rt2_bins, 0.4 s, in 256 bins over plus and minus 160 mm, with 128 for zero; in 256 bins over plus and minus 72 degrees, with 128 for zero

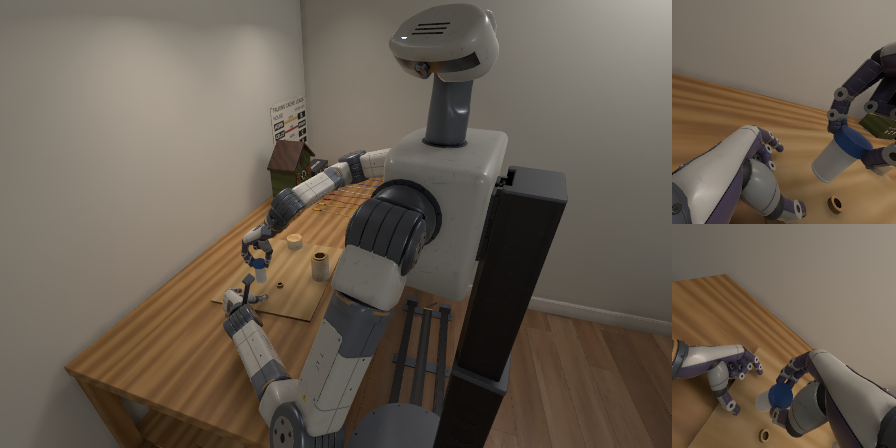R 519 54 138, 1 0 -100, 97 23 1, 29, tips 15 25 124, 24 68 125, 5 69 125, -10 40 60, -21 40 55. L 535 92 38, 15 -85 -50, -98 -17 1, 52, tips 15 -1 125, 15 -92 125, 6 -43 74, -10 -40 66, -21 -39 59. Base. Camera -70 616 711, 43 -75 -50, -87 -49 -1

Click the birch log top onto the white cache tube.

0 88 66 164 128 128 175 218 128 128 128 128 128 128 128 128 128 128 129 127 128 129 126 141 94 157 132 129 119 118 128 128 128 128 128 128 128 128 128 128 128 128 128 128 128 128 128 128
